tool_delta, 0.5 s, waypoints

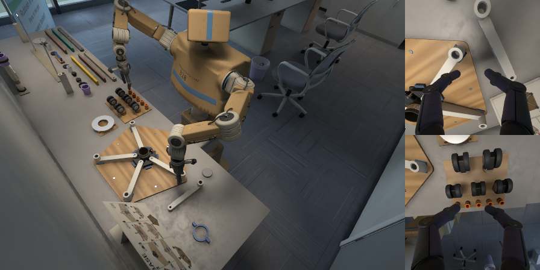R -391 879 1109, 0 100 0, -59 0 81, 47, tips 0 -32 146, 0 32 147. L -36 974 537, 0 100 1, 23 1 -97, 46, tips 0 31 146, 0 -31 146. Base. Camera 1067, 7 76 64, 100 -9 0

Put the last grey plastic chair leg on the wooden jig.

R500500500500500500501t500500500i500500500 L531571527499499442499t500500500i500500500 B500500500
